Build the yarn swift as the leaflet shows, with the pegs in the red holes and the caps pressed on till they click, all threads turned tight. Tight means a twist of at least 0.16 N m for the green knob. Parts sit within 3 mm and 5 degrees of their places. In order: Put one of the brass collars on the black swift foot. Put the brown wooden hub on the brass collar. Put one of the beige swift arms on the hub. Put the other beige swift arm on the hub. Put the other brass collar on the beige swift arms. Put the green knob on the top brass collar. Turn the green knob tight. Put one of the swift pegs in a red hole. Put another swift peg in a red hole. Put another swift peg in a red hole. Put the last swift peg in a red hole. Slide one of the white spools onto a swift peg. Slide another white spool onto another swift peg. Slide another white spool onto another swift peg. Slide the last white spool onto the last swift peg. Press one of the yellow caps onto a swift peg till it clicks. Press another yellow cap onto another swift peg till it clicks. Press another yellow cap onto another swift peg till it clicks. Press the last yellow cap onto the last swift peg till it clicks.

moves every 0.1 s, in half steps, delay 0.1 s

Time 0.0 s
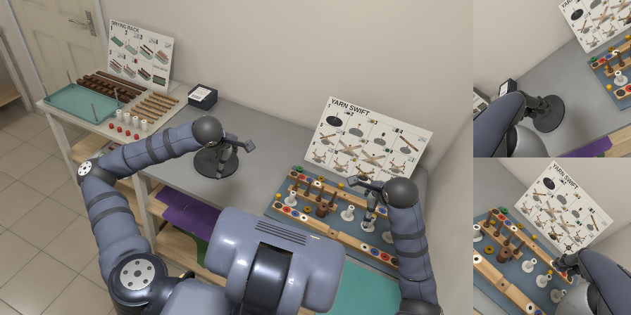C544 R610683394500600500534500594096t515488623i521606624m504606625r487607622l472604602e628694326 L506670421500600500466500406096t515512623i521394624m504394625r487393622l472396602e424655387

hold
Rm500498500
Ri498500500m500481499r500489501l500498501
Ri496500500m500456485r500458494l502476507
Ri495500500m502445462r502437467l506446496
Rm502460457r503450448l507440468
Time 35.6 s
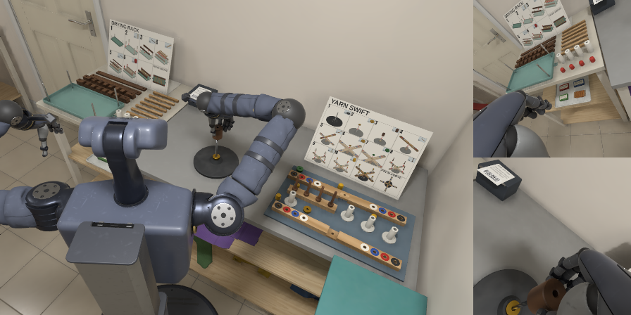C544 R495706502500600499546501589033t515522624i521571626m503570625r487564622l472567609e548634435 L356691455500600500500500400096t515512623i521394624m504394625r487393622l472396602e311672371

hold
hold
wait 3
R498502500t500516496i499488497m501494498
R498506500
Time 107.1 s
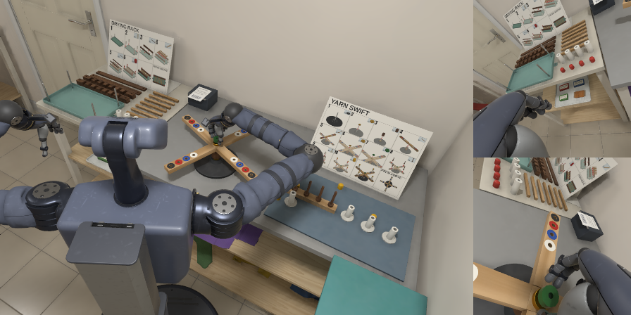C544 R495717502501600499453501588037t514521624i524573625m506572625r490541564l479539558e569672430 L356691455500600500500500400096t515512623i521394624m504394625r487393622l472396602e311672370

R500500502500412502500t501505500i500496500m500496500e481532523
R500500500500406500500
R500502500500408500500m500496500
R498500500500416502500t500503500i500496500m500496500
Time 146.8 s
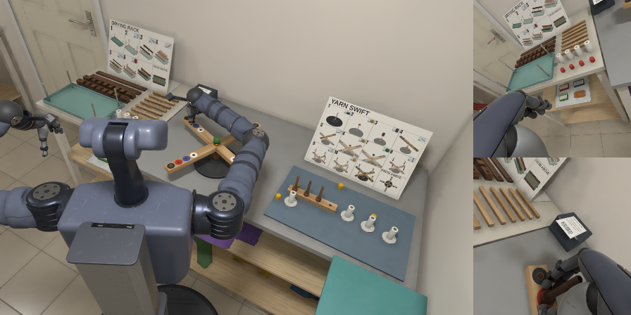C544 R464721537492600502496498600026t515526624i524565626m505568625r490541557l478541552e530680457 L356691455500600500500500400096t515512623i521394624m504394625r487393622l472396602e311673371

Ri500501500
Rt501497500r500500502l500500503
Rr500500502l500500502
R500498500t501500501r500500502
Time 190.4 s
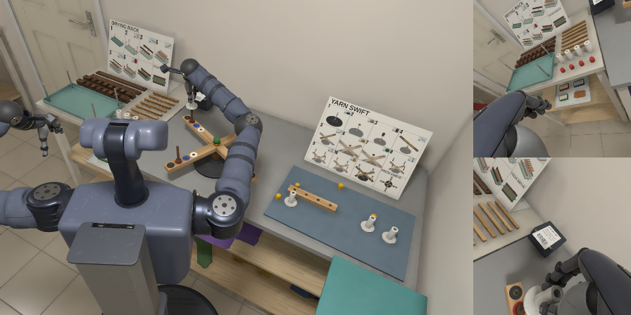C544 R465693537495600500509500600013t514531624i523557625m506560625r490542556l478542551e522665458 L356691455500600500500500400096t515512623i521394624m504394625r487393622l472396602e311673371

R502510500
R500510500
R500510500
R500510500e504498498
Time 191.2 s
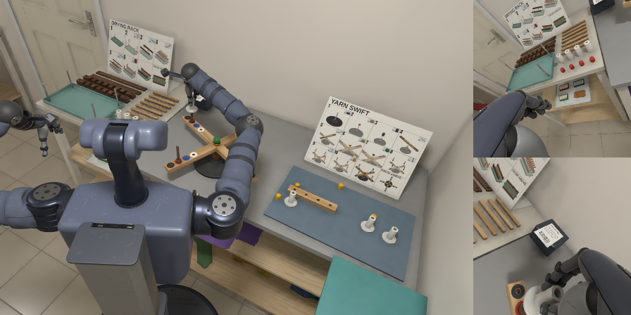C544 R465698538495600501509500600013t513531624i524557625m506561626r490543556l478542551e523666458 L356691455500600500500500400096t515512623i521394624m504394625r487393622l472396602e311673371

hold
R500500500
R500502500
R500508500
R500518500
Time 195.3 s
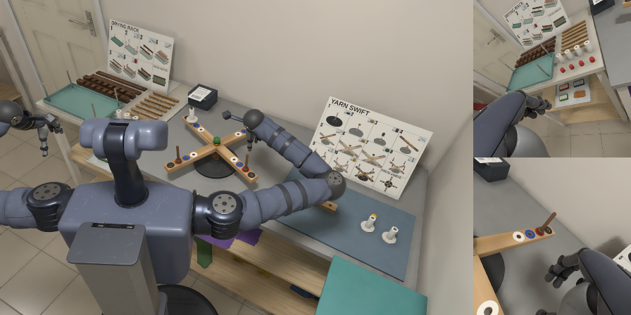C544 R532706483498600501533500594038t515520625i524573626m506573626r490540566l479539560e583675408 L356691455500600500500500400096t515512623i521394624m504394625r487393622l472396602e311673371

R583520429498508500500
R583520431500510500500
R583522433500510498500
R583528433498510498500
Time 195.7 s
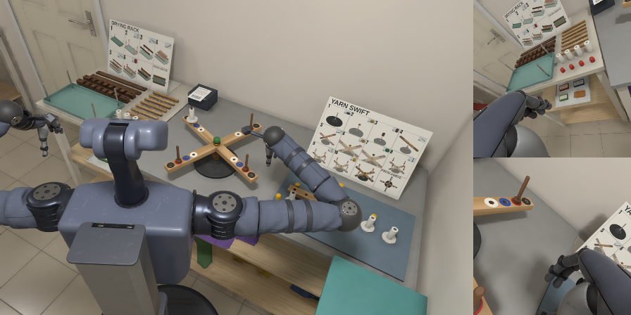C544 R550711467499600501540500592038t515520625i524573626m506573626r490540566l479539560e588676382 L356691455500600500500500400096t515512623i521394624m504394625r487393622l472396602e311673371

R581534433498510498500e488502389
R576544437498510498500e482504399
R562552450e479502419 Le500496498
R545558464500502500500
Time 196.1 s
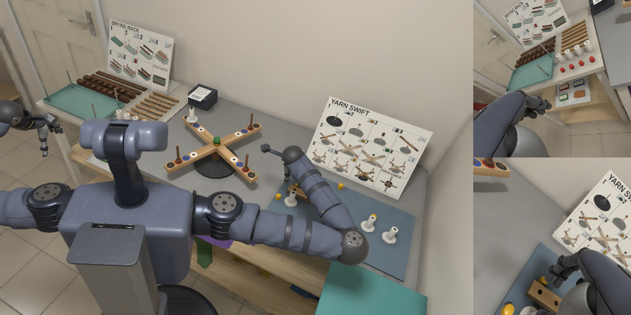C544 R567719454500600500546500589038t515520625i524573626m506573626r490540566l479539560e586676358 L356691455500600500500500400096t515512623i521394624m504394625r487393622l472396602e311674371

R525550481
R508536492
R500518498
hold
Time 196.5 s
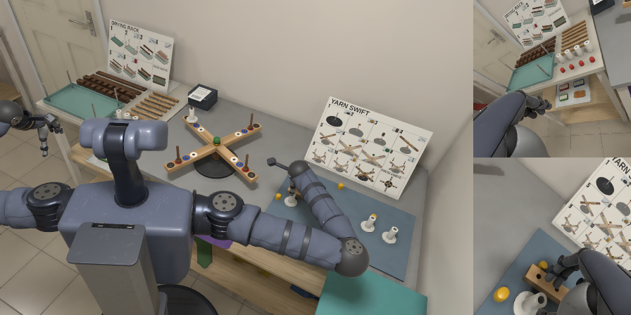C544 R572729450500600500546500589038t515520625i524573626m506573626r490540566l479539560e583675350 L356691455500600500500500400096t515512623i521394624m504394625r487393622l472396602e311673371

hold
hold
R500510500
R500520500
R500532500500502500500
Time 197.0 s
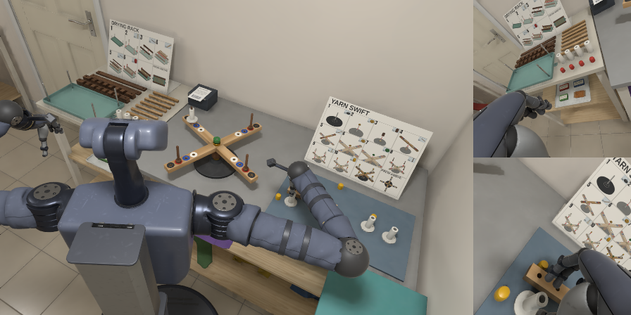C544 R572730450500600500546500589038t515520625i524573626m506573626r490540566l479539560e583675350 L356691455500600500500500400096t515512623i521394624m504394625r487393622l472396602e311673371

R500538500t500505500i500495500m500495500
R500534500t500506500i500494500m500494500
R500524500t500506500i500494500m500494500
R500512500t500505500i500494500m500494500
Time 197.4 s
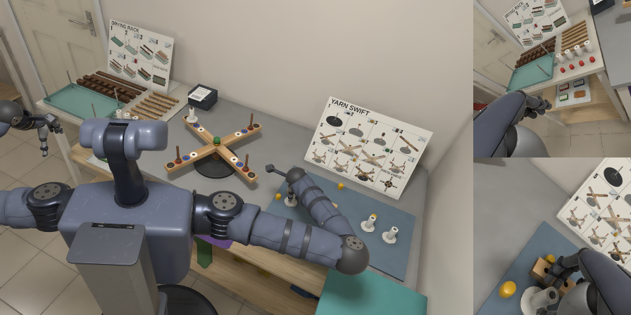C544 R572736450500600500547500588033t515523625i524571626m506570626r490540566l479539560e584675351 L356691455500600500500500400096t515512623i521394624m504394625r487393622l472396602e311673371

Rt500505500i500494500m500494500
Rt500505500i500494500m500494500
R502500500t500505500i500494500m500494500
Rt499500500i500494500m500499500
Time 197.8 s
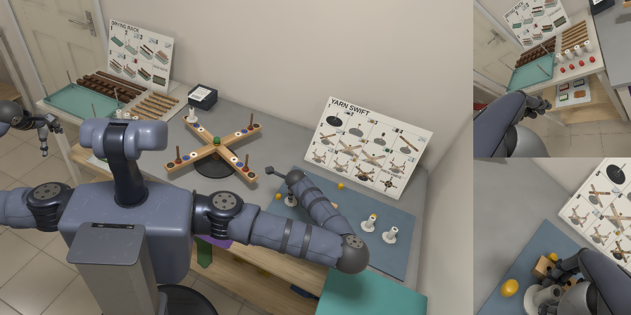C544 R572739450500600500547500588017t515530625i524562626m506562626r490540566l479539560e584675352 L356691455500600500500500400096t515512623i521394624m504394625r487393622l472396602e311673371

R500502500t500503499i499498499m500498499
Rt500510497i499497498m500495497r500500499l500501499
Rt502517495i499495498m500492497r500500497l501500497
Rt501515496m499493497l501500497
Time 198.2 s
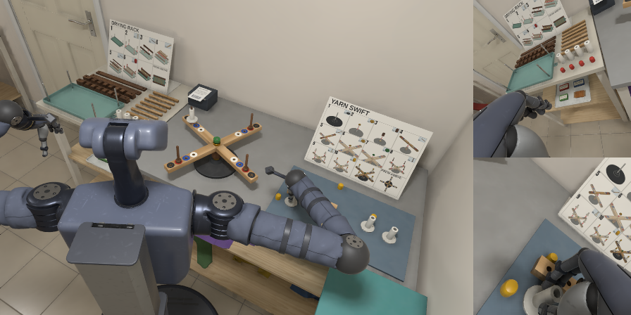C544 R572739450500600500547500588016t515529625i524559626m506561626r490540566l479539560e584675352 L356691455500600500500500400096t515512623i521394624m504394625r487393622l472396602e311673371

Rr500500497l501500497
R500498500t501513496r500500497l501500497
R500486500m500493497r500500497
R498470500r500500497l500500498e498506494
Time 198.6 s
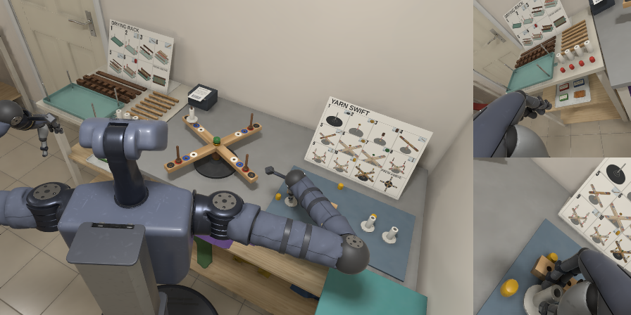C544 R572739450500600500547500588014t515531624i524559626m506561626r490540562l479539556e584675352 L356691455500600500500500400096t515512623i521394624m504394625r487393622l472396602e311673371

R492446504e498508496
R484426509500498500500t501513496i498494498r500501497l500501498e502508508
R467416517498494500500t501514496m500492497
R453414524498492500500t501515496i498493498r500501498l500501498
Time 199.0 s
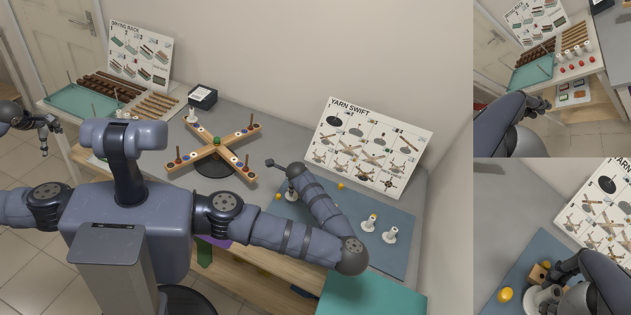C544 R570728450500600500547500588014t515531624i524559626m506561626r490540559l479539553e584676351 L356691455500600500500500400096t515512623i521394624m504394625r487393622l472396602e311672371

R441420530500488500500t501517495i499492497m499491496r500501498l500501499
R433426533500486502500t502518494m499490496
R429430535500486502500r499501499l500501499
R425434535500488500500r499501499
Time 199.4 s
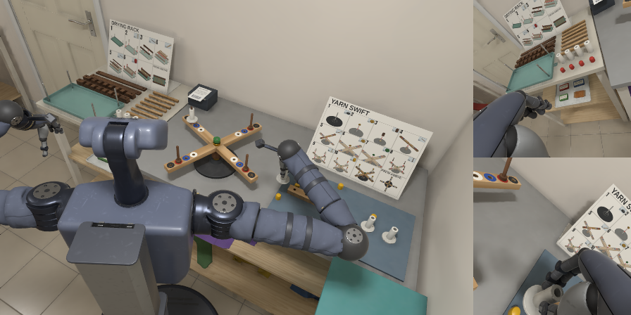C544 R558710456500600500539500592013t515532624i524559625m506560626r490541557l479541551e587676364 L356691455500600500500500400096t515512623i521394624m504394625r487393622l472396602e311672371

R423434533500488500500r500502499
R421436529498488502500
R421438523498488502500
R423444517500488502500
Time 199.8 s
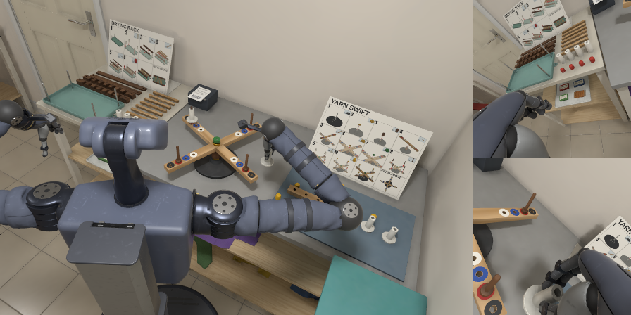C544 R543697463500600500532500595013t515532624i524559625m506561626r490543556l478542551e588674385 L356691455500600500500500400096t515512623i521394624m504394625r487393622l472396602e311672371

R433464513500490500500
R448490510500492500500
R468510505
R486522501
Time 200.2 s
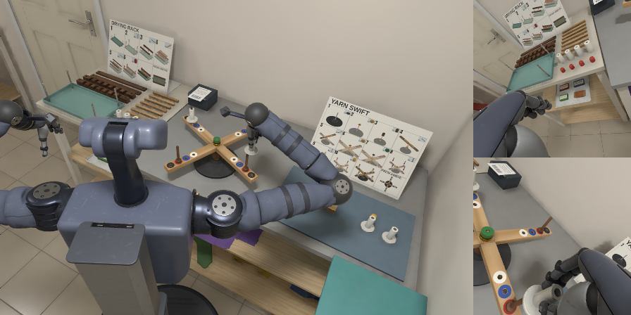C544 R528688466499600499524501597013t515532624i524559625m506561626r490543556l478542551e584671402 L356691455500600500500500400096t515512623i521394624m504394625r487393622l472396602e311672371

R498516500
R500506500
hold
R500500500
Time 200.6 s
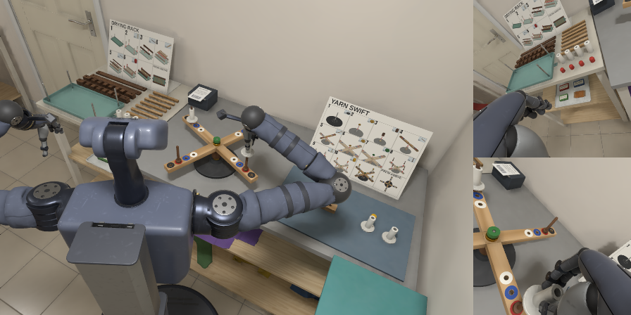C544 R525691467499600499523501597013t515532624i524559625m506561626r490543556l478542551e584671403 L356691455500600500500500400096t515512623i521394624m504394625r487393622l472396602e311672371

hold
R502504500500500504500
R502508500498500508500
R502510502498500506500
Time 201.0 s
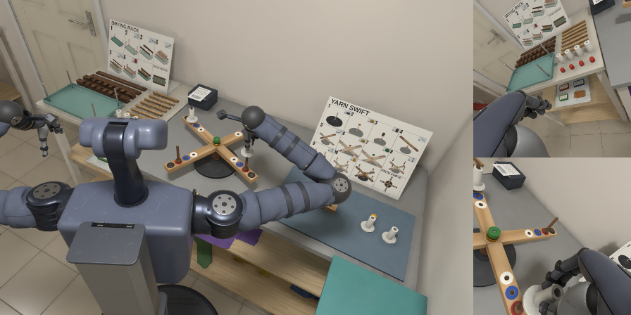C544 R525691467498600499523501597013t515532624i524559625m506561626r490543556l478542551e584672402 L356691455500600500500500400096t515512623i521394624m504394625r487393622l472396602e311672371

R502510502
R502510502500500502500
R502508500
R502508500
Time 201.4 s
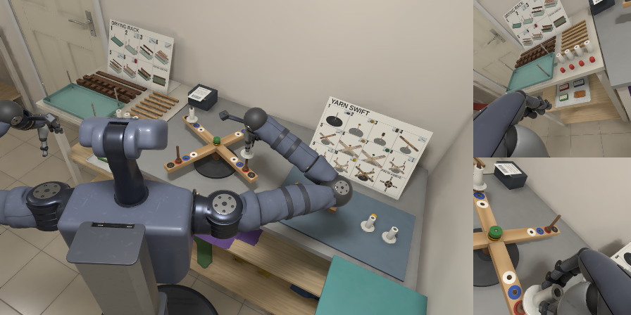C544 R525694467495600498523503597013t515532624i524559625m506561626r490543556l478542551e585673400 L356691455500600500500500400096t515512623i521394624m504394625r487393622l472396602e311672371

R500510500
R500510500
R500510500t501517494
R500510500
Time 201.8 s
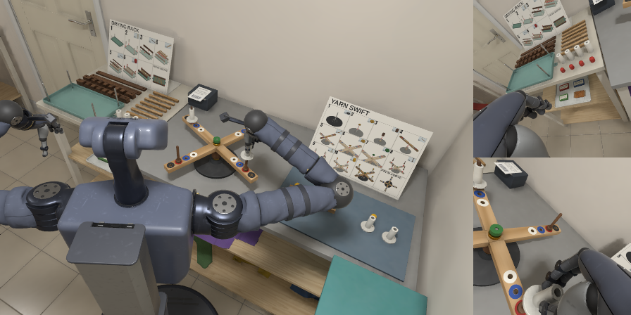C544 R525696467494600498523503597013t515532624i524559625m506561626r490543556l478542551e585673399 L356691455500600500500500400096t515512623i521394624m504394625r487393622l472396602e311672371

R500510498
hold
R500502500
hold
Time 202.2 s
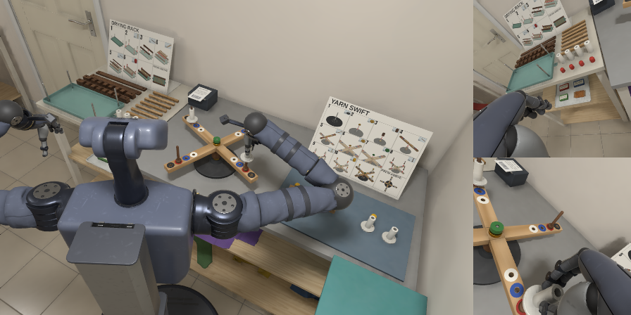C544 R525698467494600498523503597013t515532624i524559625m506561626r490543556l478542551e586674399 L356691455500600500500500400096t515512623i521394624m504394625r487393622l472396602e311672371

hold
R500508500
R500518500
R500530500
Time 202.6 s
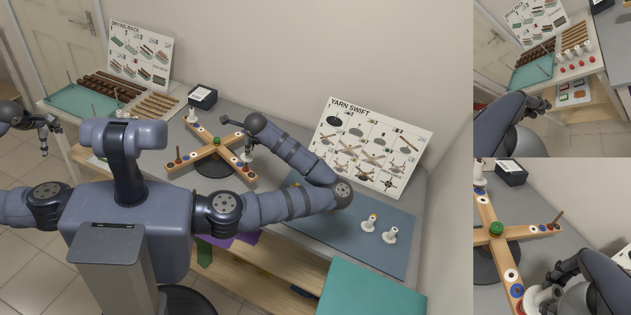C544 R525698467494600498523503597013t515532624i524559625m506561626r490543556l478542551e586674399 L356691455500600500500500400096t515512623i521394624m504394625r487393622l472396602e311672371

R500540500
R500544498
R500540498
R500530500
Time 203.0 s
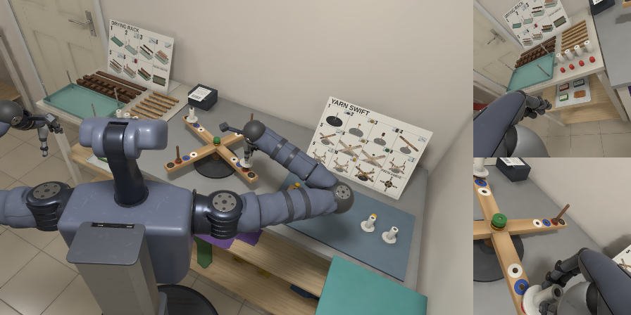C544 R525706467494600498523503597013t515532624i524559625m506560626r490543556l478542551e586675396 L356691455500600500500500400096t515512623i521394624m504394625r487393622l472396602e311672371

R498520500t500513496i499494498m500492496
R498510500t500504499i500498499m500497499
R500504500t500499500i500501500m500501500
Rt500498500i500503500m500502500
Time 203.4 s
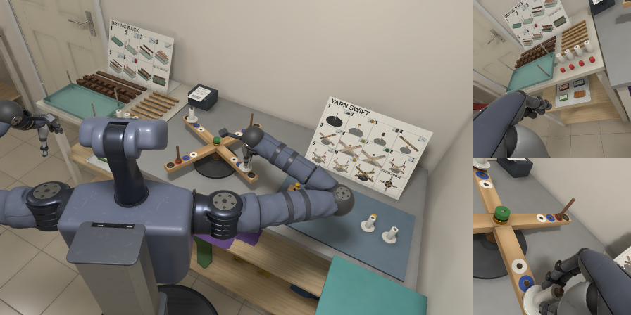C544 R525711467494600498523503597014t515531624i524559625m506561626r490543556l478542551e586676395 L356691455500600500500500400096t515512623i521394624m504394625r487393622l472396602e311672371

Rt500498500i500504500m500504500
Rt500497500i500504500m500504500
Rt500491500i500510500m500510500r500498504l500499504
Rt500494500m500508500l500499503
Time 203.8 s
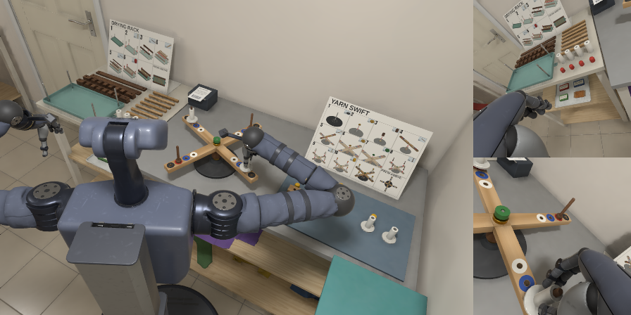C544 R525711467494600498523503597021t515528624i524563625m506565626r490543556l478542551e586676395 L356691455500600500500500400096t515512623i521394624m504394625r487393622l472396602e311672371

Rt500496500r500498507l501498505
Rr500500504l500500503
R502492498m500500499r500500504l500500503
R508480496i499500500l500500503
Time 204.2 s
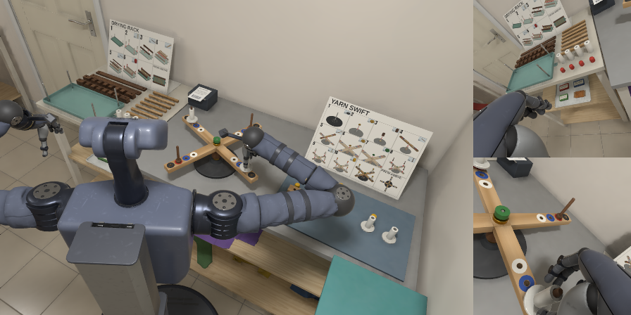C544 R525711467494600498523503597035t515522624i524572625m506572626r490541562l479540556e586676395 L356691455500600500500500400096t515512623i521394624m504394625r487393622l472396602e311672371

R528476491500502500500t500499500i499501500m500501500r500500502l500500502
R557482480500508498500r500500502
R581492471500514498500t500499500i500501500m500501500r500499501l501500501
R595504466500516500500r500499501e508500396
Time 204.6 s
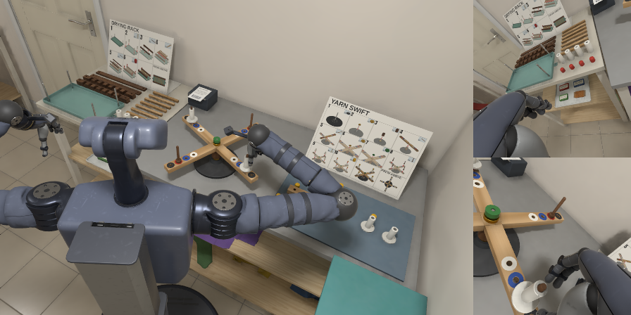C544 R532707465495600498525503597036t515521624i523572625m506573625r490541565l478540558e588675389 L356691455500600500500500400096t515512623i521394624m504394625r487393622l472396602e311672371

R604512462500514500500e500504388
R604516460500510498500l500499501e492508390
R602516458500510498500
R602516458500514500500
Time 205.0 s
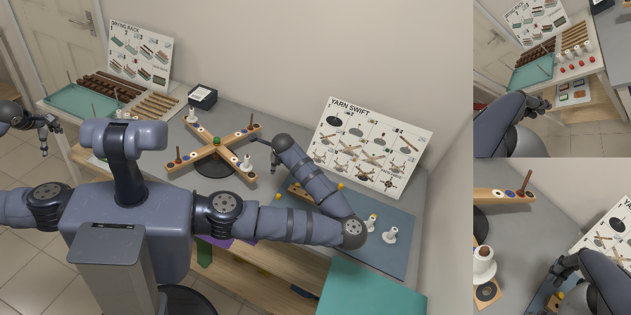C544 R553709457495600499535502594037t515521624i524573625m506573625r490540566l479540559e587676365 L356691455500600500500500400096t515512623i521394624m504394625r487393622l472396602e311673371

R604516458500518498500
R604516458500522498500e478504437
R602514460500524498500
R602514460500522498500
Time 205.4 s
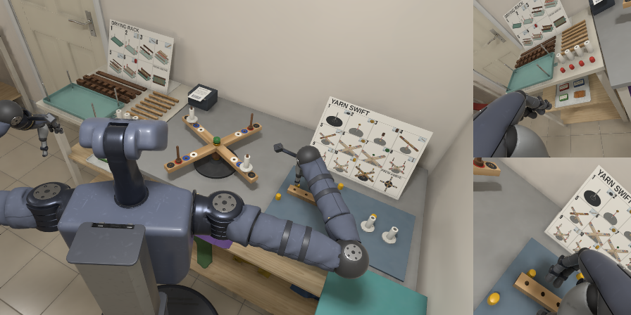C544 R576713448496600500547502588037t515521624i524573625m506573625r490540566l479539560e583676348 L356691455500600500500500400096t515512623i521394624m504394625r487393622l472396602e311673371

R602516458498520498500
R602516456498518498500e485504469
R602516456500518496500
R602516458500518496500
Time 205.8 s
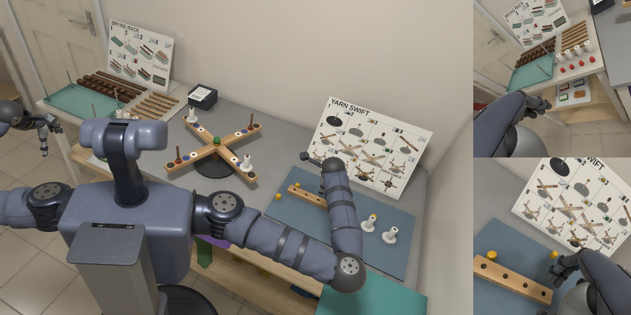C544 R598716439496600499560503580037t515521624i524573625m506573625r490540566l479539560e579676339 L356691455500600500500500400096t515512623i521394624m504394625r487393622l472396602e311673371

R602516458500518498500
R602514458500518498500e498504496
R602514458500518498500e502508502
R602516458500518498500e504506506
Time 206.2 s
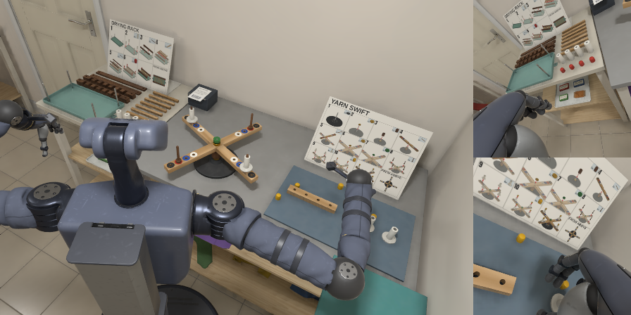C544 R621720430498600500570502571037t515521624i524573625m506573625r490540566l479539560e577676337 L356691455500600500500500400096t515512623i521394624m504394625r487393622l472396602e311673371

R602516458500518496500e508502510
R600518458500520496500e509504518
R596518462500520498500
R587520465500516498500
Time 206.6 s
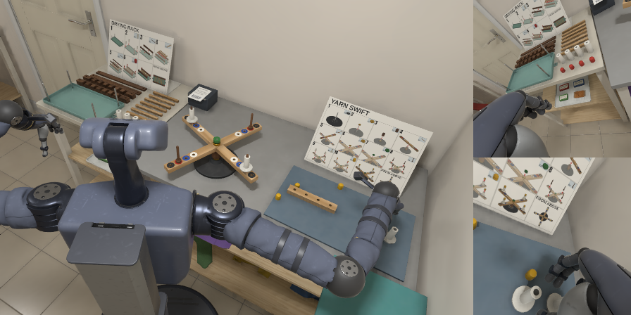C544 R643723420499600500579501561037t515521624i524573625m506573625r490540566l479539560e579678339 L356691455500600500500500400096t515512623i521394624m504394625r487393622l472396602e311673371

R569520473498512498500
R547520482
R522514491
R508506498
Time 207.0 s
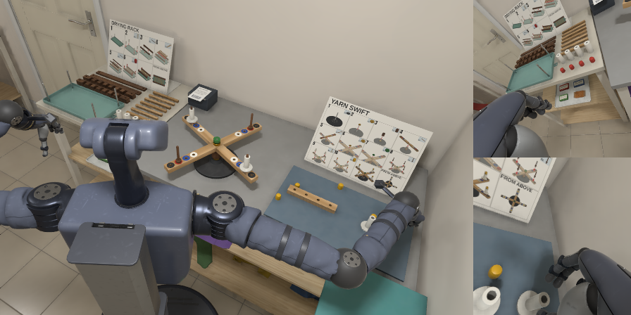C544 R658728414499600500584501554037t515521624i524573625m506573625r490540566l479539560e581678345 L356691455500600500500500400096t515512623i521394624m504394625r487393622l472396602e311673371

hold
hold
hold
hold
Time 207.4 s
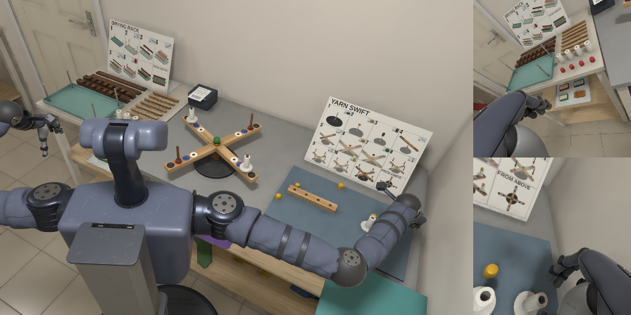C544 R659729414500600500584500554037t515521624i524573625m506573625r490540566l479539560e581678345 L356691455500600500500500400096t515512623i521394624m504394625r487393622l472396602e311673371

R498508498
R498520498
R500532498502500498500
R500540498t500505500i500496500m500496500
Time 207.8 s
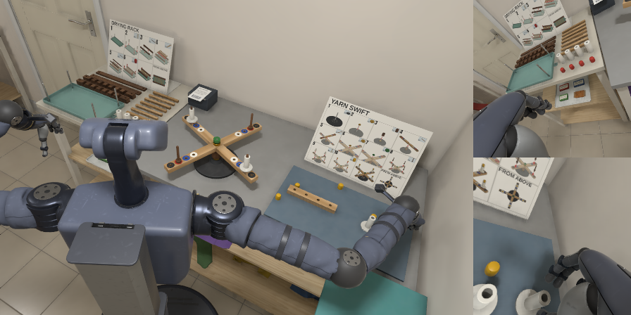C544 R659732414500600500584500554037t515521624i524573625m506573625r490540566l479539560e581679345 L356691455500600500500500400096t515512623i521394624m504394625r487393622l472396602e311673371

R500536500500500500500m500495500
R500524500t500505500i500496500m500495500
R500512500t500505500i500496500m500495500
Rt500504500i500496500m500495500
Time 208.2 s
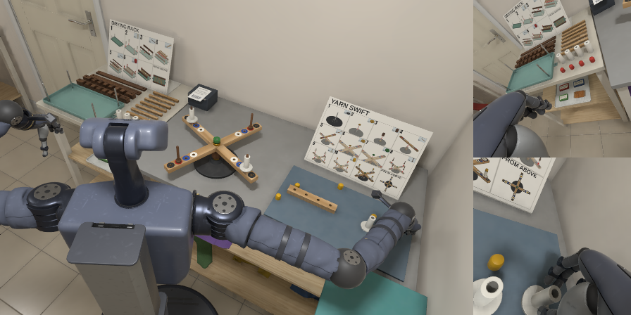C544 R659738413500600500584500554027t515526624i524569625m506568625r490540566l479539560e581680345 L356691455500600500500500400096t515512623i521394624m504394625r487393622l472396602e311673371

Rt500505500i500496500m500495500
R500500502t500504500i500495500m500495500
Rt500504500i500496500m500495500
R500502500t500500499i500495500m500495500
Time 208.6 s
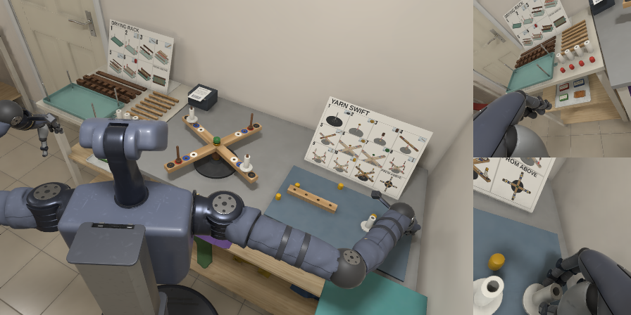C544 R659739413500600500584500554018t515531625i524564625m506563625r490540566l479539560e581680345 L356691455500600500500500400096t515512623i521394624m504394625r487393622l472396602e311673371

Rt500504499i500499500m500499500
Rt501511497i499497499m500497498r500501498l500501498
Rt502518495i499495498m500495497r500500497l501500497
Rt502518494i499493497m500493496l501500497
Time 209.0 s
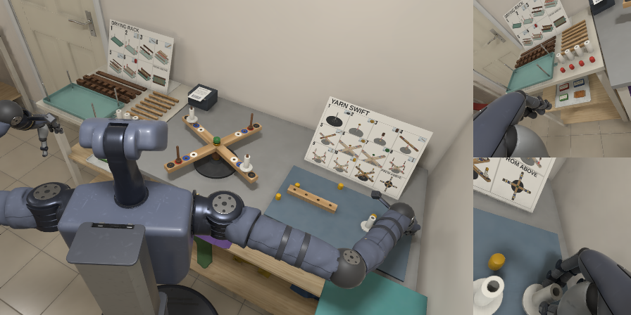C544 R659739413500600500584500554014t515532624i524562626m506560625r490540565l479539559e581680345 L356691455500600500500500400096t515512623i521394624m504394625r487393622l472396602e311673371

Ri499491497m499492497r500500497l501500497e500508500
Rt501516495r500500497e500520500
Rl500500498e496532498
Rm500493497r499500497l500500498e496536500
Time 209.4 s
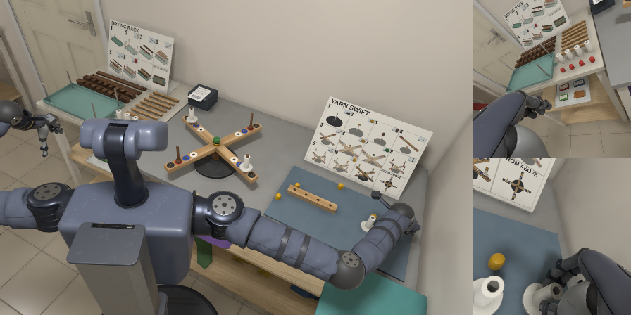C544 R659739413500600500584500554013t515533624i524562625m506560625r491540562l479539556e581682345 L356691455500600500500500400096t515512623i521394624m504394625r487393622l472396602e311673371

R500500500e496536502
Rr500501497l500501498e496534502
hold
hold
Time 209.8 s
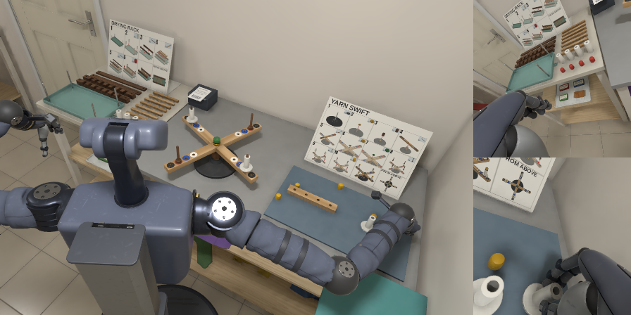C544 R659739413500600500584500554013t515533624i524562625m506560625r490540558l479540553e580689345 L356691455500600500500500400096t515512623i521394624m504394625r487393622l472396602e311673371

Rr499501499l500501498
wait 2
R500484500r500501499
R498466502
R494442504e500496500
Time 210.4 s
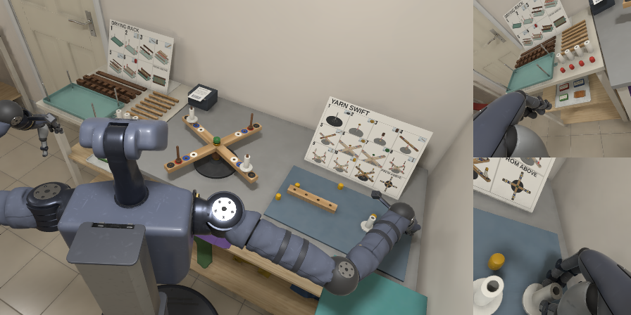C544 R659738413500600500584500554013t515533624i524562625m506560625r490542557l478541551e580690345 L356691455500600500500500400096t515512623i521394624m504394625r487393622l472396602e311673371

R486420507
R471410513
R455410522
R439418530500492500500
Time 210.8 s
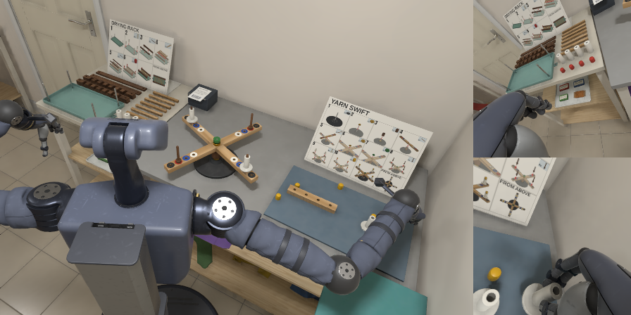C544 R657724415500600500584499554013t515533624i524562625m506560625r490542556l478541551e581687345 L356691455500600500500500400096t515512623i521394624m504394625r487393622l472396602e311673371

R427432537500484500500e500494498
R416448543500482502500e500500500
R410460547500482502500e500500500
R406470548500482502500e502500504
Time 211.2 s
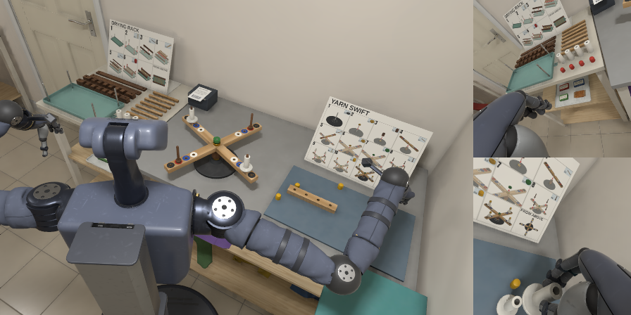C544 R640707423501600500579499561013t515533624i524562625m506560625r490542556l478541551e580686344 L356691455500600500500500400096t515512623i521394624m504394625r487393622l472396602e311673371

R404478548500482502500e504500508
R404482550500484502500e506500512
R404484550500484502500
R404486550500484502500
